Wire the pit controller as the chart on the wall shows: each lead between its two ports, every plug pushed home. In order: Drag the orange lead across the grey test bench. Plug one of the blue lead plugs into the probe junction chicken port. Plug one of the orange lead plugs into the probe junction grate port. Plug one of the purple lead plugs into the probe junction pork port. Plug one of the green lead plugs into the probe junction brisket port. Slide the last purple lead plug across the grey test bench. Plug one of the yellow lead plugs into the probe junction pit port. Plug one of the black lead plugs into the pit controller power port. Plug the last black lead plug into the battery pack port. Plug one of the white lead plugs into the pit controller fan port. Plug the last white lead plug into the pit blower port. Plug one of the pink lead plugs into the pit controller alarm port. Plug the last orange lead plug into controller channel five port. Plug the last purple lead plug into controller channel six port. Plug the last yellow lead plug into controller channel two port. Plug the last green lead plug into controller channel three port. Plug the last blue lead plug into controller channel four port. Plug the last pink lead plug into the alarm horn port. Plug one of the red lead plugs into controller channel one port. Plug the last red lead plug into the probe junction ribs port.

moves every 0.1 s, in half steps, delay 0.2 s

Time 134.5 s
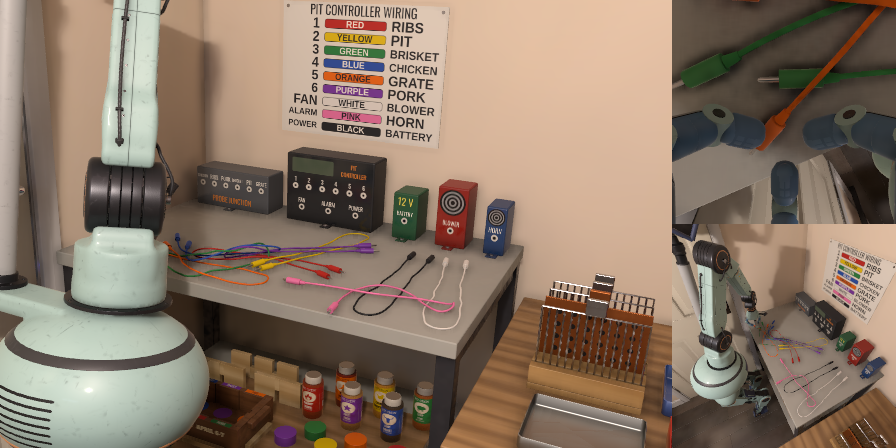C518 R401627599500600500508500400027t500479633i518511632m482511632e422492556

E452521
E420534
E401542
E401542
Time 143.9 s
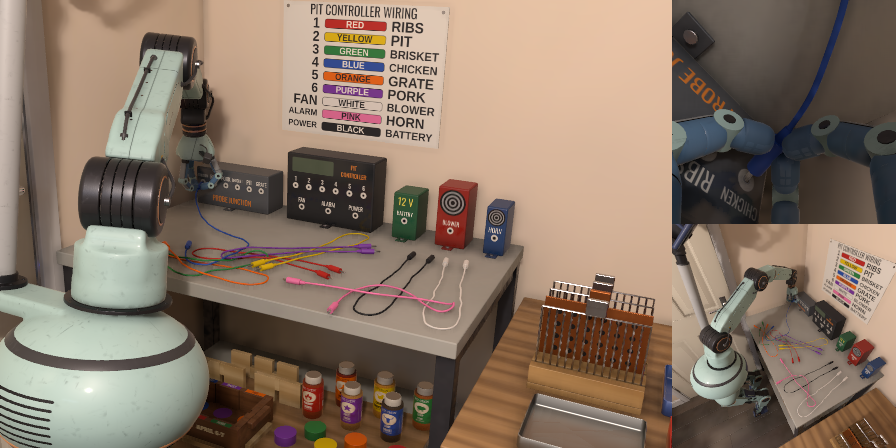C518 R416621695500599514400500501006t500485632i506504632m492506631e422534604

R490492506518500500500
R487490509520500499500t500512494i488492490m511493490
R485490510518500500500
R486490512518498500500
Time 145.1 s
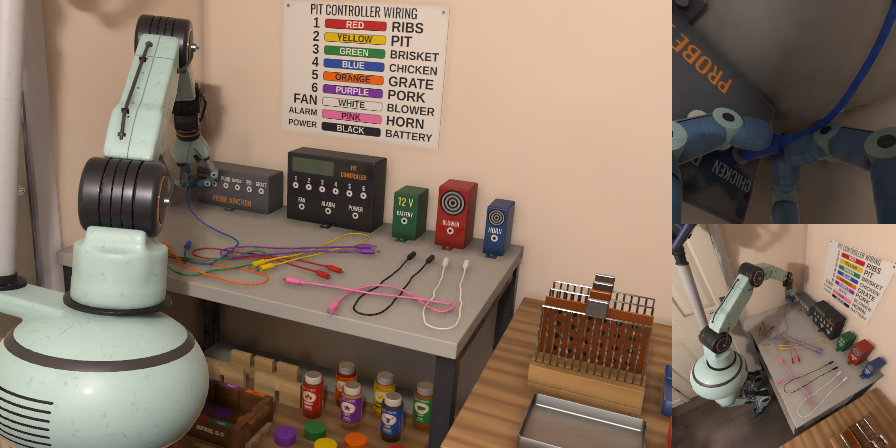C518 R414620698501594534400500502007t500483634i504507631m492506631e421526599

R504496520503498500500
hold
hold
hold
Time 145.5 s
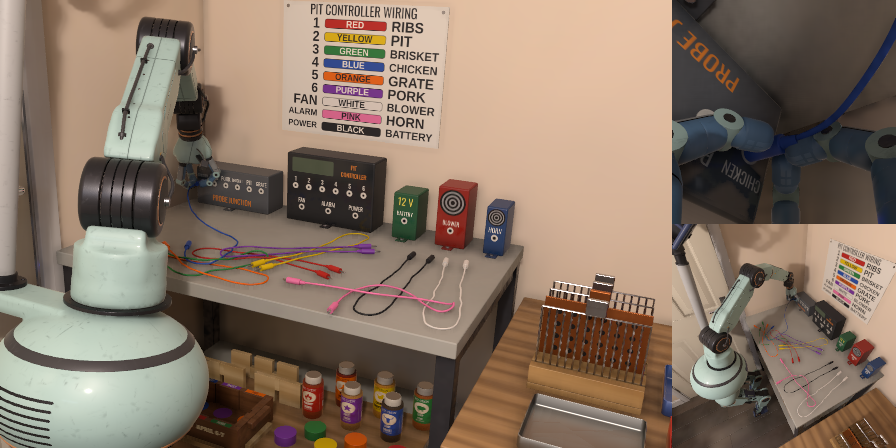C518 R415620700500594534400500502006t500484633i504507631m493506631e422527600

R501496513t500513492i490491491m511492491
R499496508t500508495i497495495m505496495
R495496504t500499498i507501500m495501499
R494496500t500495500i513505502m489505501
R495498497t500494500i515505503
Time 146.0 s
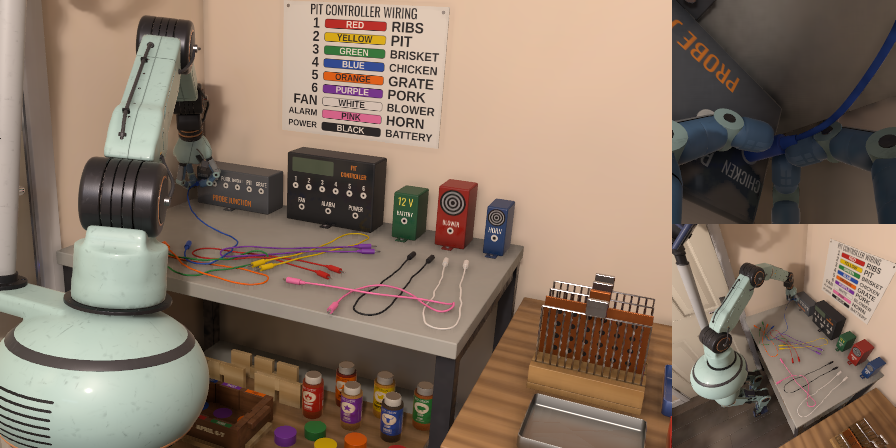C518 R415620700500594535400500502007t500484633i504508630m492506631e422526599

R493500492i514504503
Rt500498499i507500501
Rt500500499i501499500
hold
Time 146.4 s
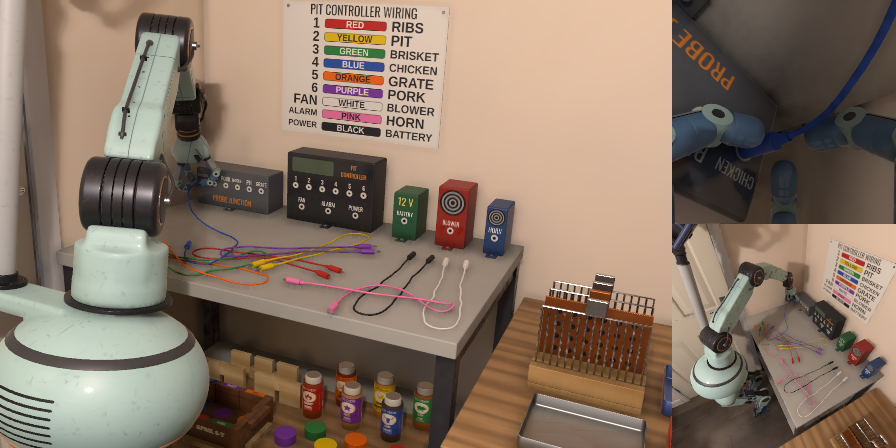C518 R414619699500593536400500501028t500478633i519512633m482510632e421525598

Rt500501500
R499496496
R498484473
R495468449
R496462422
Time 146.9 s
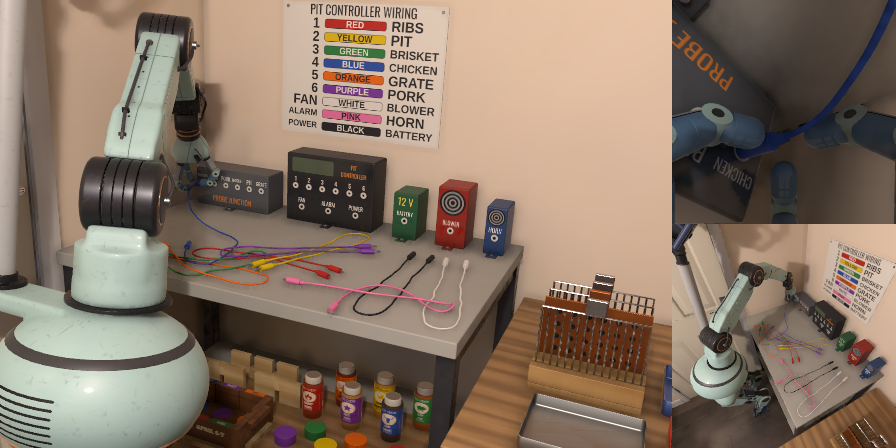C518 R414619698500593536400500501027t500478633i519511633m482511632e421524598

R498466403497498500500
R500472399493490498500
R501476398487482498500
R500482397480476496500
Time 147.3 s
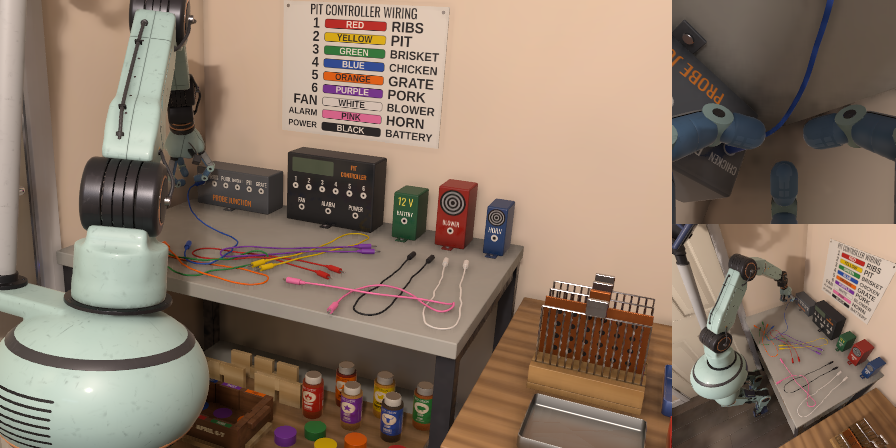C518 R413612682500593536400500500027t500478633i519511633m482511632e422510586

R502486395479472494500
R502492395478470493500
R502496395479470491500
R502502395481470490500
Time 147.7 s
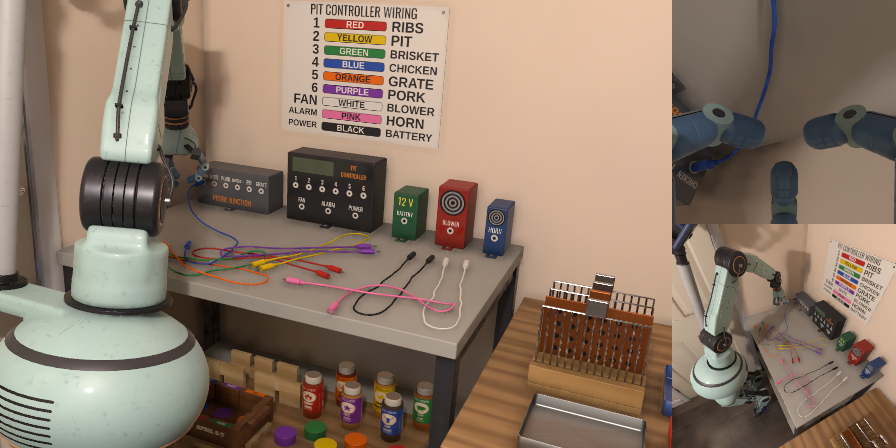C518 R413608659498597526401502483027t500478633i519511633m482511632e424500572

R503510394481472490500
R501524398481480490500
R503536402482486489500
R502554414488492492500
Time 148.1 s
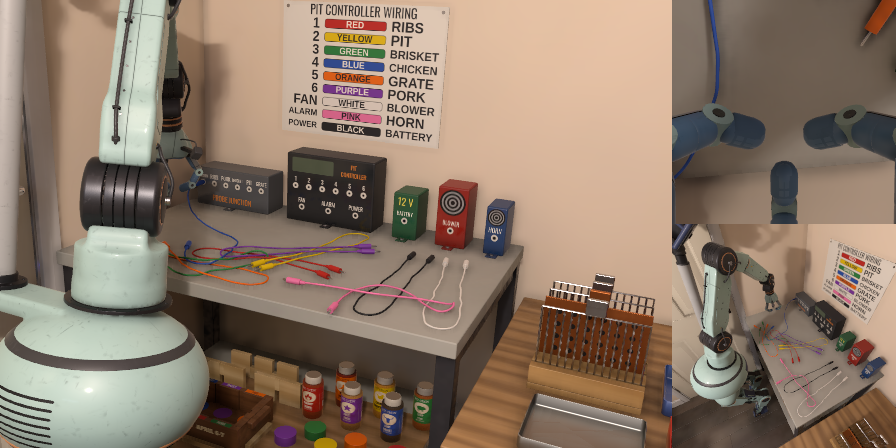C518 R414609636501599512408506462027t500479633i519511633m482511632e425494561

R501570428492498497500
R502570456
R500562479
R501536492
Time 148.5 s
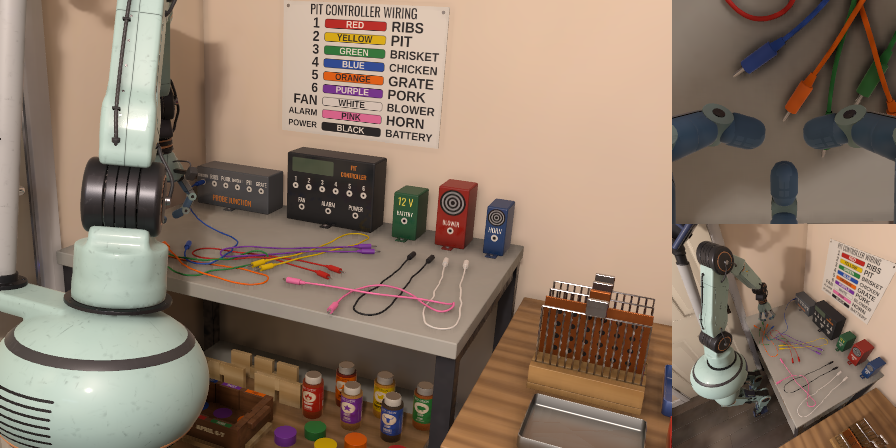C518 R414620617506600504411507455027t500479633i519511633m482511632e424493559

hold
hold
hold
R501498507500498500500t500498500i501500500m498501500
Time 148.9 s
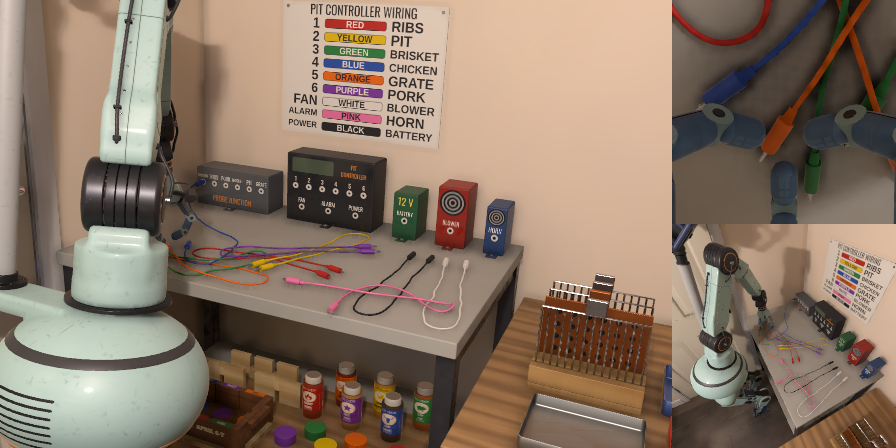C518 R414629614506600503411507455027t500479633i519511633m482511632e424495564

R502498511500496500500
R502512509500496500500
R500528503
R500530500500498500500
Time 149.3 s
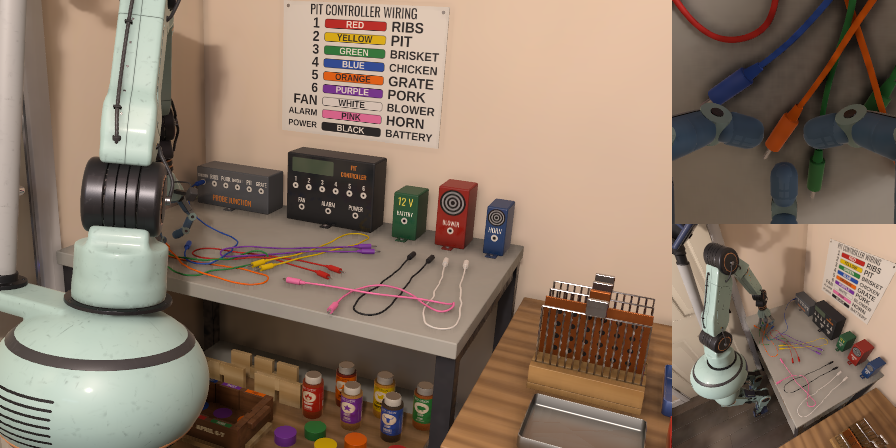C518 R414628615506600503411507454029t500477633i519511633m480511632e424496564

R500520500
hold
hold
hold
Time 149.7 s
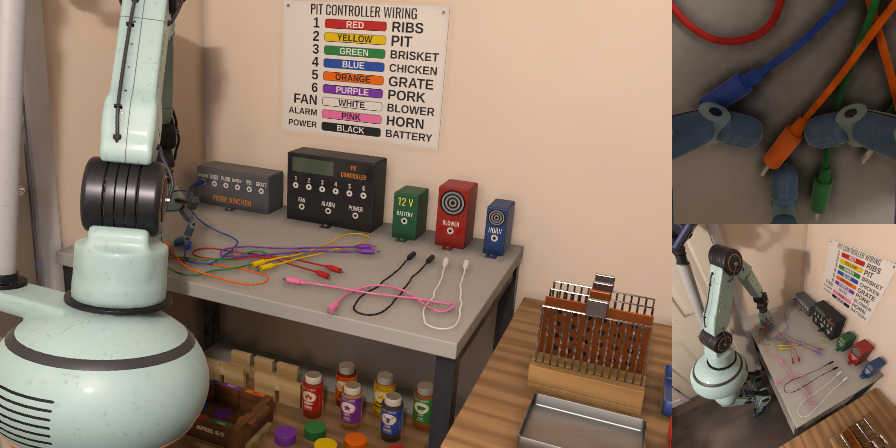C518 R415633616506600503412507453030t500477632i519511633m480512632e423498569

Ri501501500
hold
Rt500500501
R499502496
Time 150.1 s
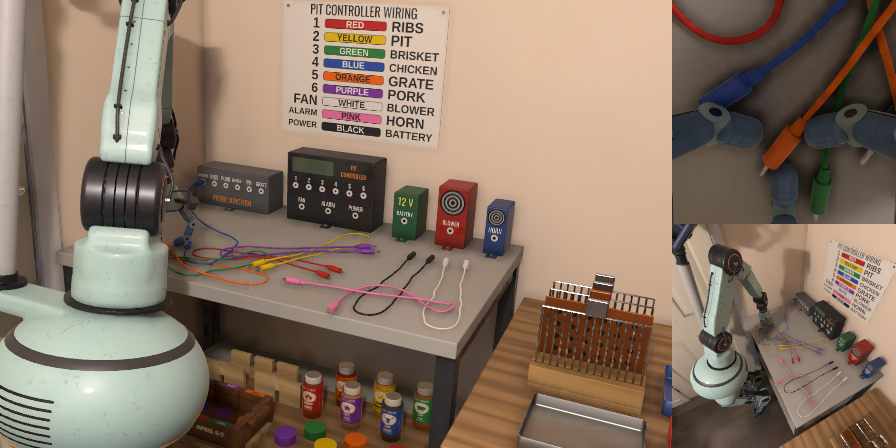C518 R415633616506600504412507453030t500477632i519511633m480512632e423498569

R498502489
R499502487
R499502493
hold
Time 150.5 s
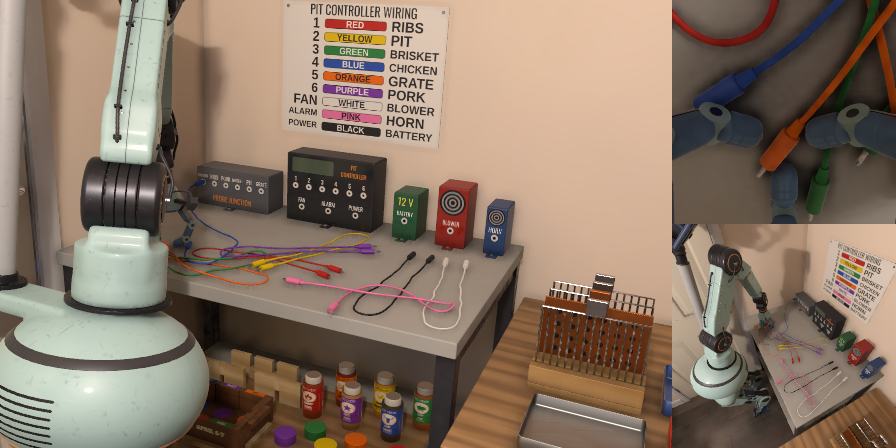C518 R414634615506600503412507453030t500477633i520512632m480512632e423498568

hold
hold
Rt500505499i496498500m504498500
hold
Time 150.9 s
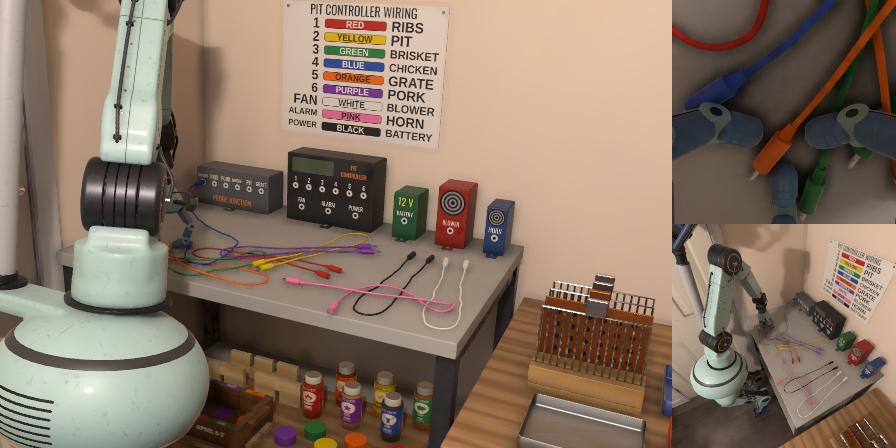C518 R414634614506600503412507453030t500477633i520512632m480512632e423497568

Rt500505500
Rt500503500i496498500m504498500
Rt500503500i496498500m504498500
Rt500503500i496498500m504498500
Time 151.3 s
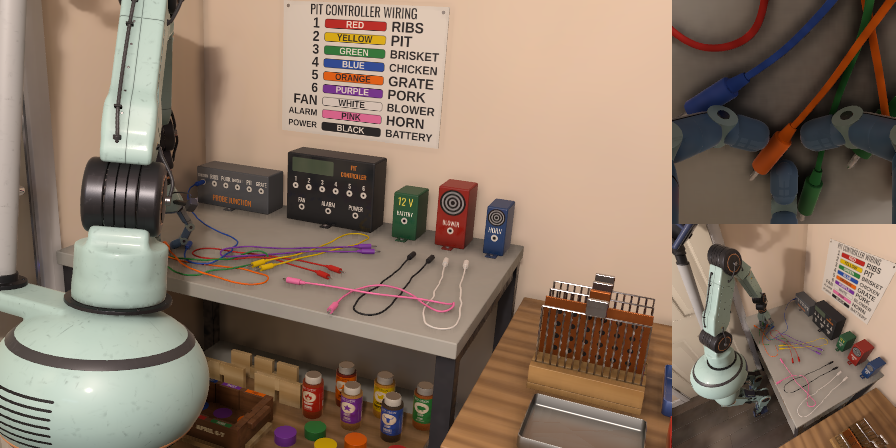C518 R414634614506600503412507453022t500482632i517510632m483510632e423498568

Rt500504500i496498500m504497500
Rt500499500i496498500m499500500
Rt500500499i500499500m501499499
Rt500505497i495496496m506496496
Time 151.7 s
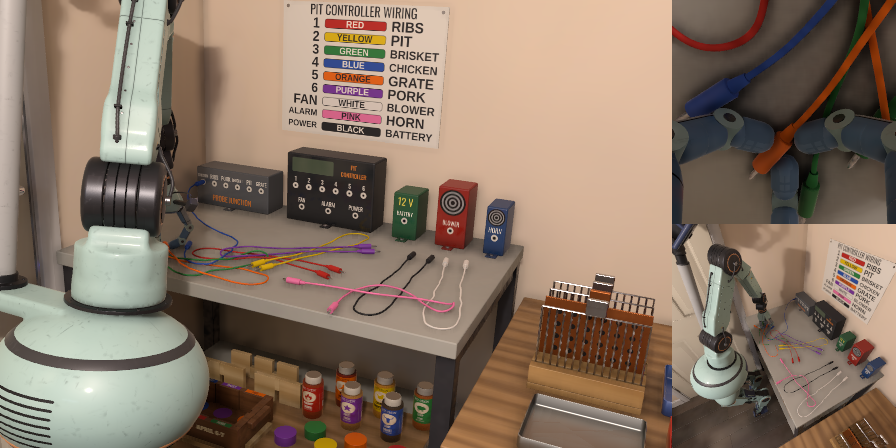C518 R414634614506600503412507453015t500485633i513508632m487508633e423497568

Rt500510494i490494492m512493492
Rt500512493i487492490m514491490
hold
hold
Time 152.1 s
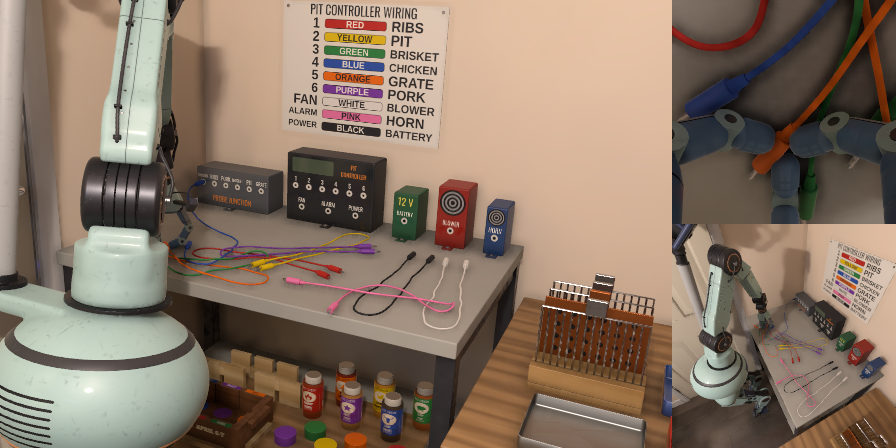C518 R414634614506600503412507453010t500485632i510507631m490508631e423498568

Rt500509495i492493494m507492493
Rt500507496i494494495m505493495
Rt500508496
R500496500i494494495
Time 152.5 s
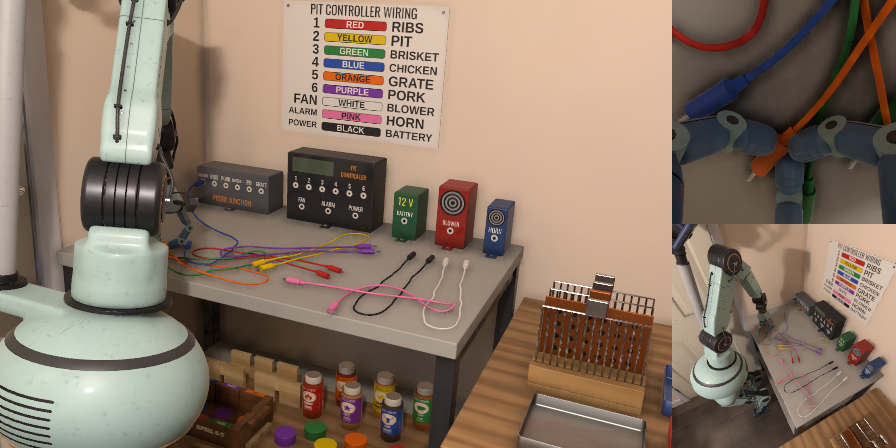C518 R414634614506600503412507453007t500486631i508507630m493508630e423498568

R500486500
R500480500
R500476500
R500482500
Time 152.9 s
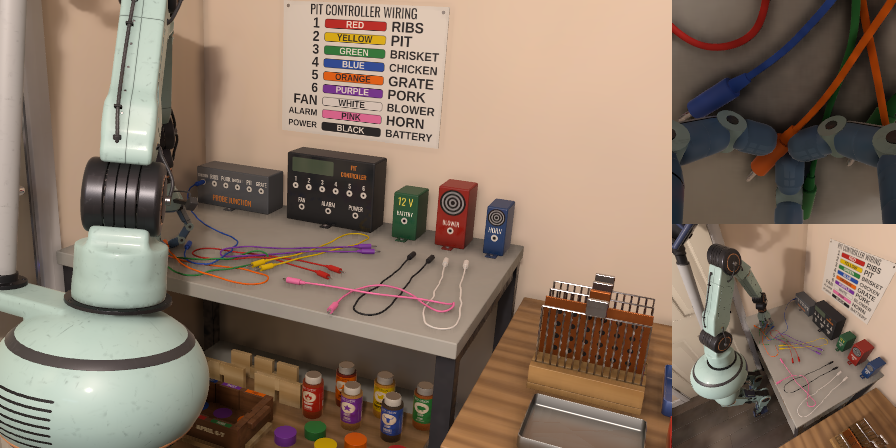C518 R414632614506600503412507453007t500486632i508507630m493508631e423497567

R500492500
hold
hold
R500478500
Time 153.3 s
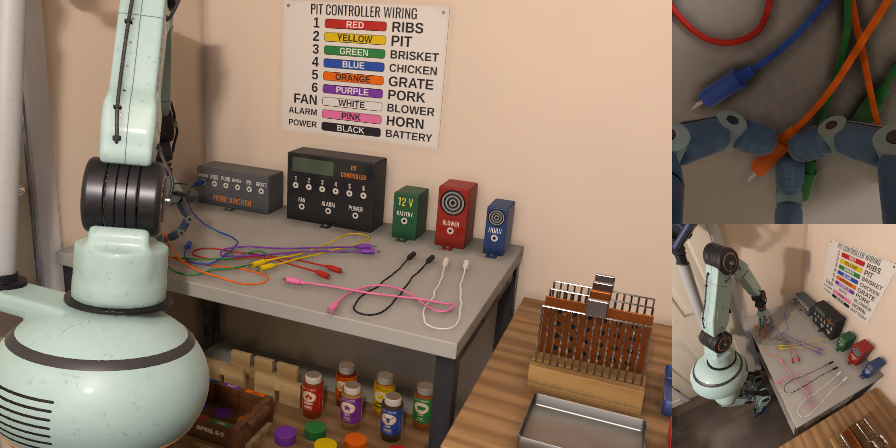C518 R414629614506600503412507453007t500486632i508507630m493508631e424495564

R500452500
R501430502
R505414509500502500500
R513410521500508500500t500509495i492493494m507492494
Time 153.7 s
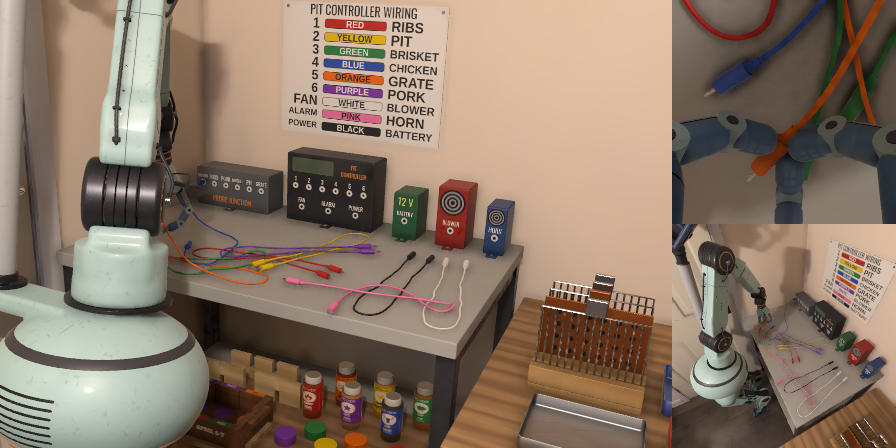C518 R414622613506600503412507453007t500486632i508507630m493508631e424493559

R523416536500514500500t500510495i491492493m508491493
R539444557501518502500t500511494i490492491m509491491
R550472573503520503500
R557498581505522503500
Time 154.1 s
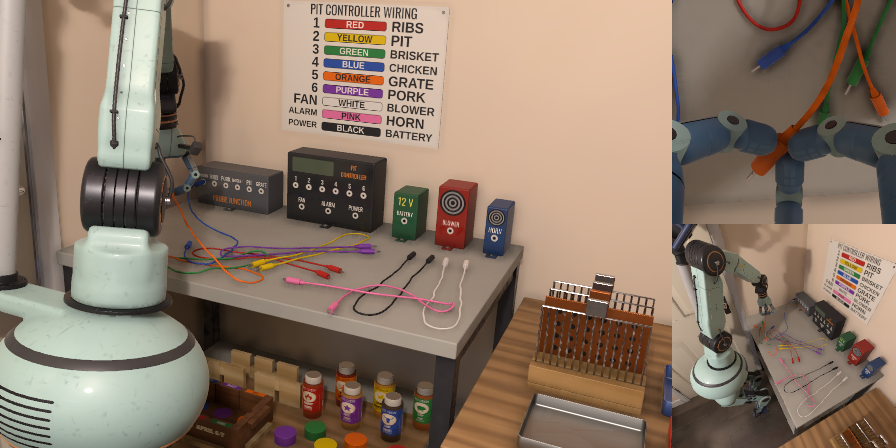C518 R418603619506600504409507460007t500487632i508507631m494508631e426489548

R558514582510522505500t500509494i492493492m507491492
R557524581511522506500t500510494i490492491m508491491
R556530576512522505500m509490490
R554534578512522505500
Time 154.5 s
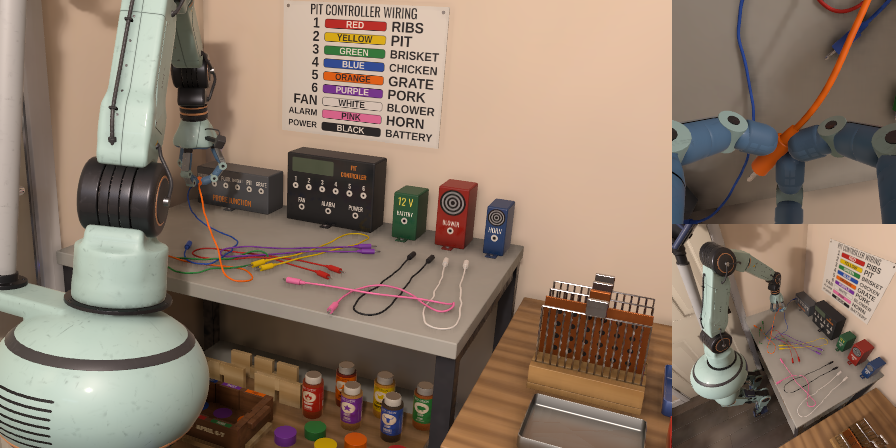C518 R430603637502600508403504475007t500487632i508507631m494508631e428493558

R554538578514522504500
R553540576514520504500
R551542575513518502500
R549542574510514502500
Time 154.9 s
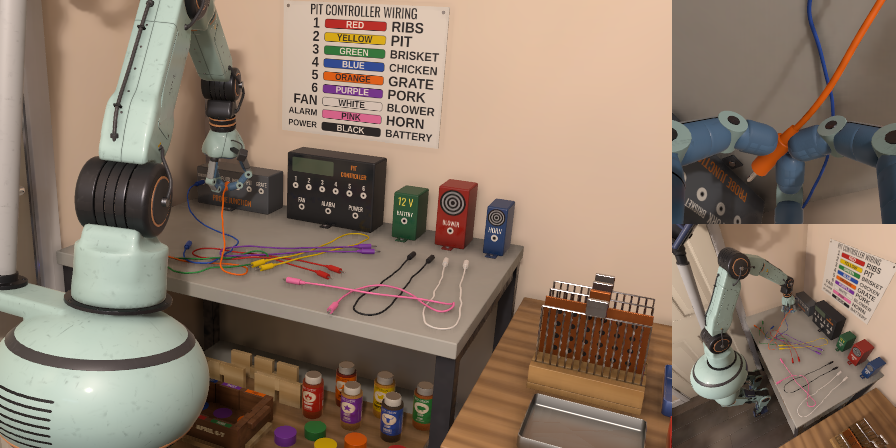C518 R442611654500599516400501492007t500487632i508507631m494508631e433500571

R546542571508510501500
R537536558
R525528544
R511516522503500500500
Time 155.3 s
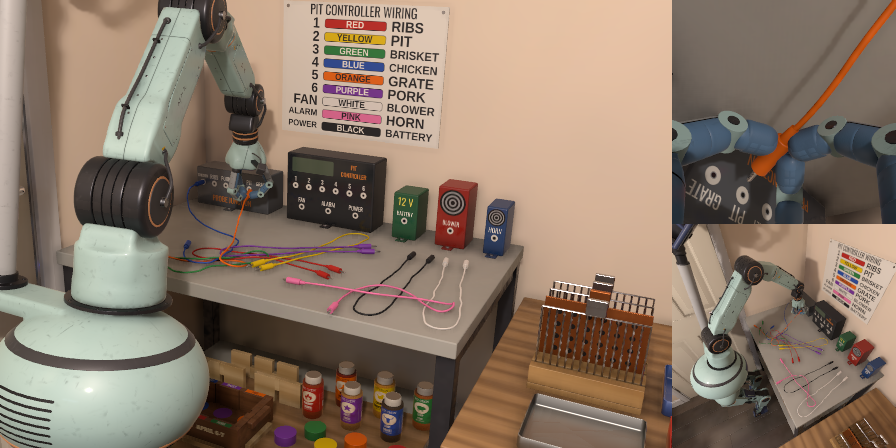C518 R452619670500598521400500501007t500487632i508507631m494508631e438510583

Rt500507496i493494494m505493494
R500500500
R500500500502500499500
hold
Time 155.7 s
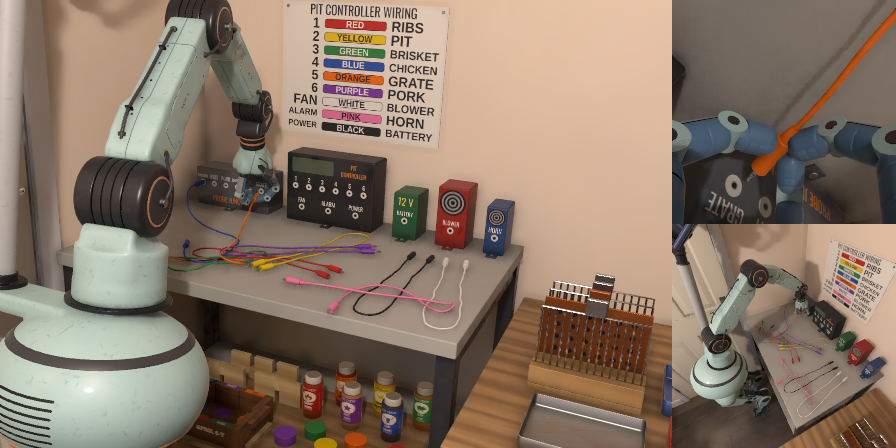C518 R455622674500598522400500501007t500487632i508507631m494508631e440516588

hold
R501500507
R503502513503500500500
R505502512
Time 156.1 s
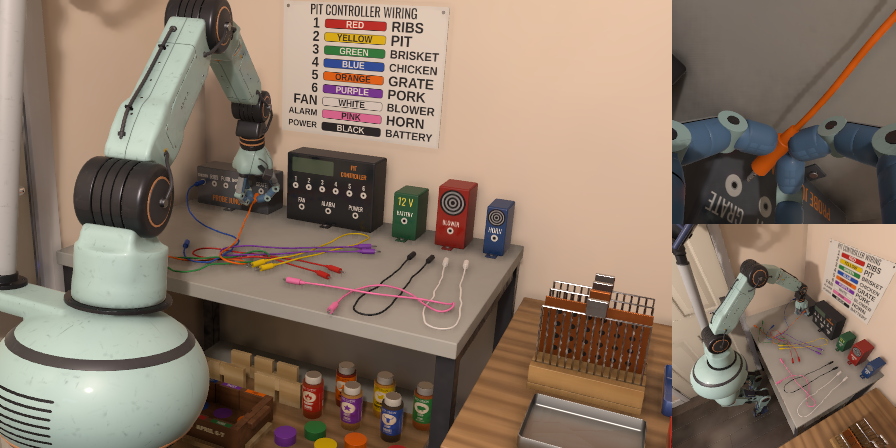C518 R455622674500597523400500501007t500487632i508507631m494508631e440515588

R505500512
R504500510
R504502507
R504502507
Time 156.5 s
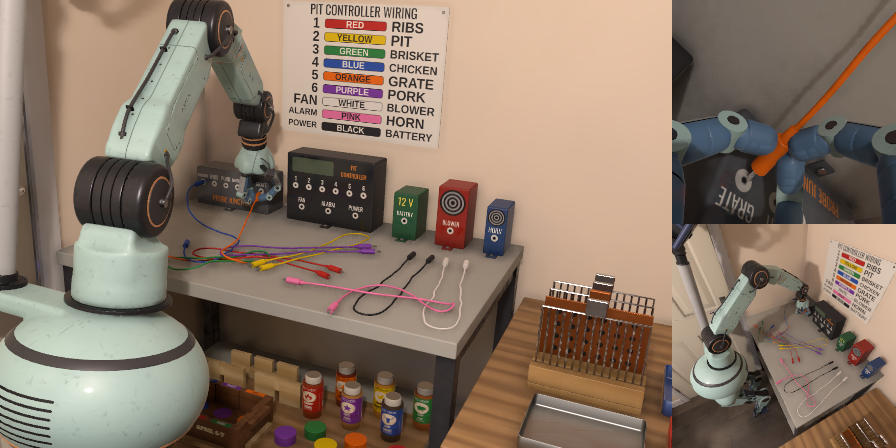C518 R456622677500597524400500501007t500487632i508507631m494508631e440517589

R502500506
hold
Rt500508495i492493492m507492492
Rt500509494i491492491m508491491
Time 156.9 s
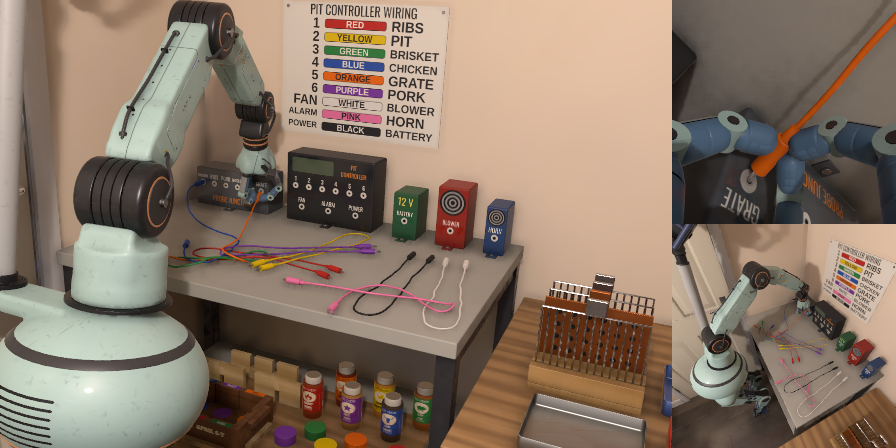C518 R456623678500597524400500501007t500487632i508507631m494508631e440518590

Rt500510494i489491490m509490490
hold
R501498504503500500500
R500498506506500500500
R497494505510500499500
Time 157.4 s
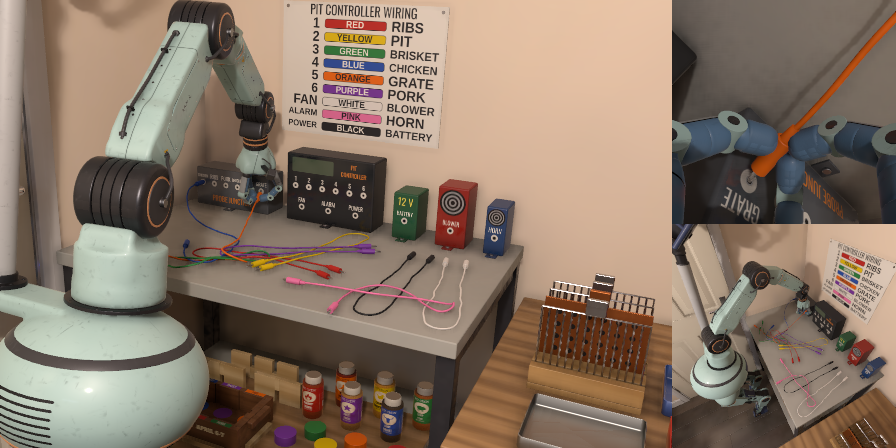C518 R456623678500597524400500501007t500487632i508507631m494508631e440518590

R494490505514500498500
R492488507518500500500
R491486508520500499500
R489486509518500500500t500513492
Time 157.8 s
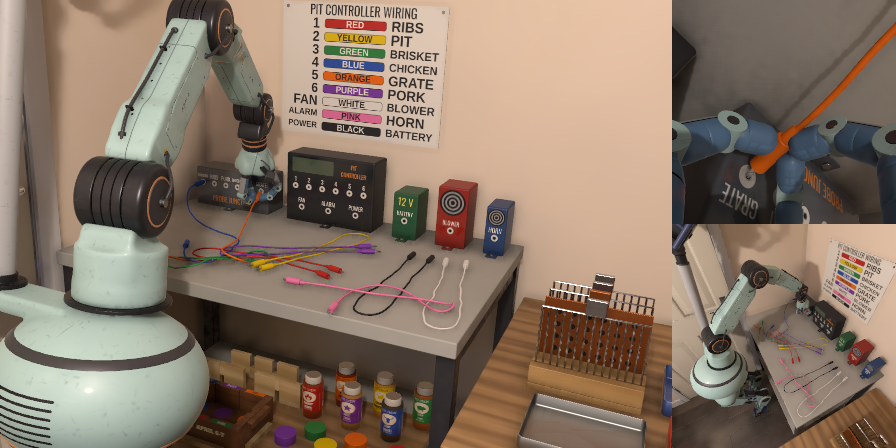C518 R456622678500595530400500501007t500486632i508507631m494508631e440516588

R489486512518498500500
R495488515514498498500
R499490517
R502492517504500499500t500516489i491491492m511491491
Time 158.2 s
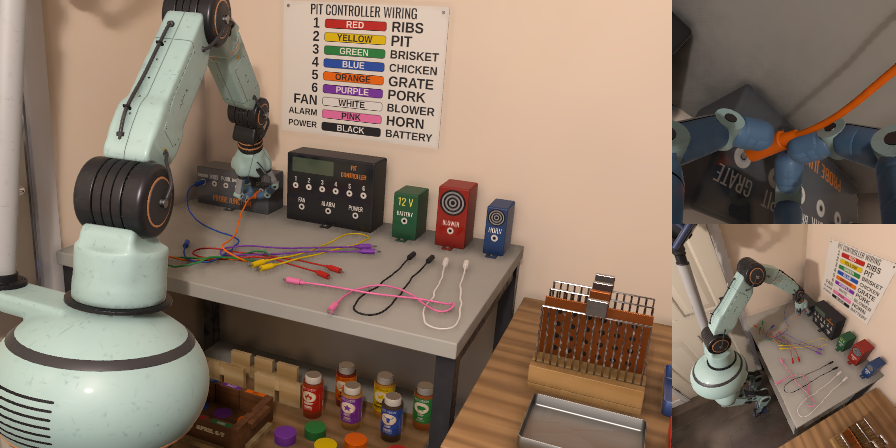C518 R454620679500591542400499502007t500484635i506508630m494507631e439512585

R506492522
R508494525
R511494528
R512494529
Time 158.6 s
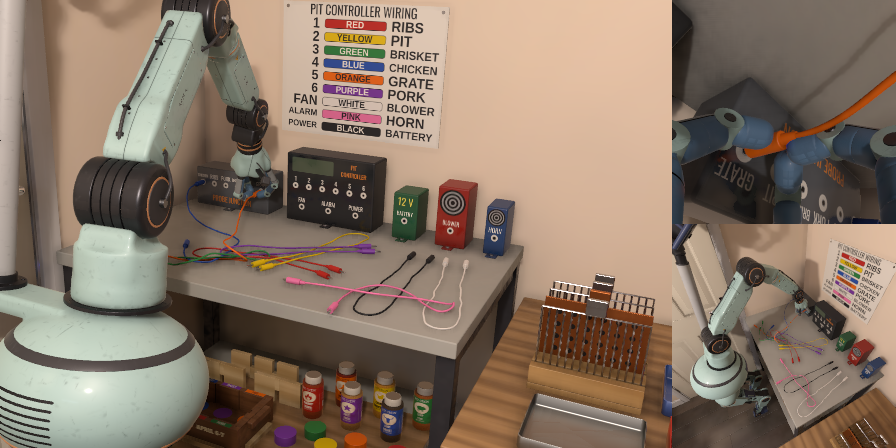C518 R454620680500590544400499502007t500484636i506508630m494507631e439512585

R511494531
hold
hold
hold
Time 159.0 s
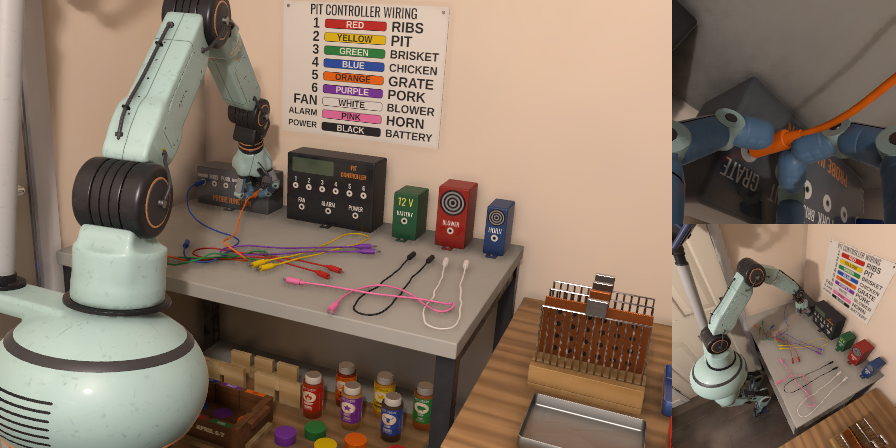C518 R454620681500590544400499502009t500484636i508509630m496508630e440513586

hold
R511496528
hold
hold
hold
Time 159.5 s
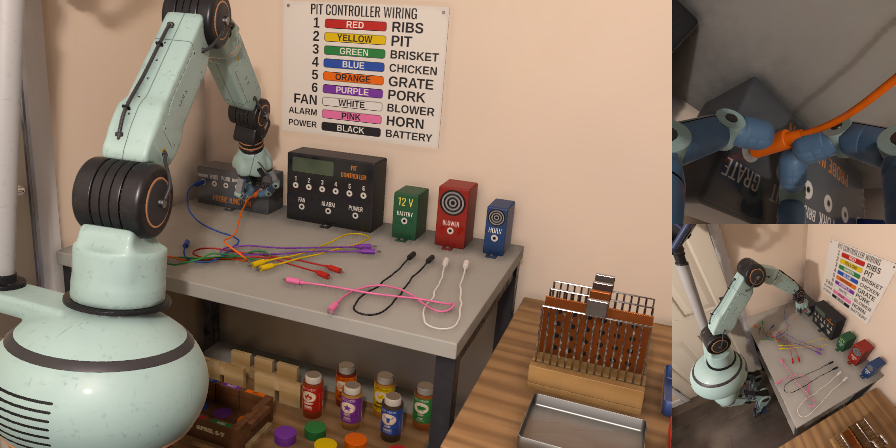C518 R455620681500590544400499502009t500485636i509510630m496509630e440513586

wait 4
R506494522
R503492513
R501490510
R502488509
R505488512
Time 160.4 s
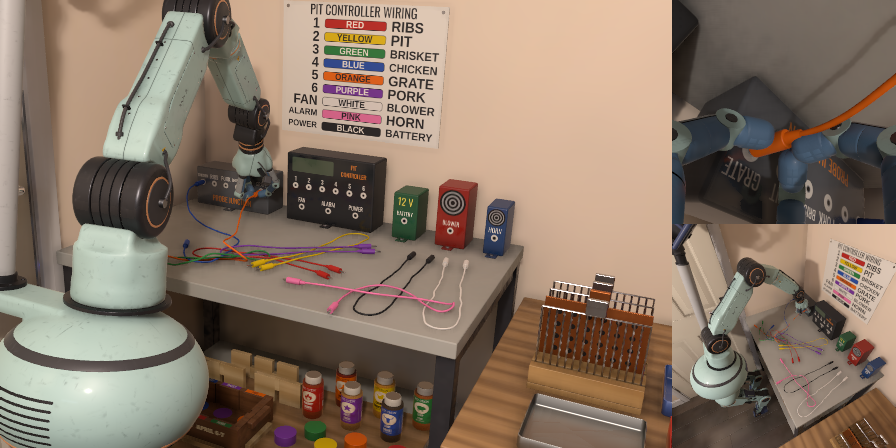C518 R455620681500590544400499502009t500484636i509509630m496508630e439512585

R507490518
R508492522
R507494523
R506494522
